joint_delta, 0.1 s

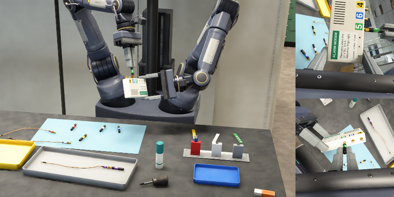R joints -13 11 40 95 -31 68 172, 390 10 280, 41 24 -88, 85 -45 27, 8. L joints 15 10 7 131 80 62 100, 375 55 183, 29 -95 -13, -41 -24 88, 70. Torso joints 450. Camera 1938 412 845, -89 -19 -40, -22 98 1

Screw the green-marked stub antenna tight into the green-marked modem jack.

R501499500501501498499515 L500500500500501500501490
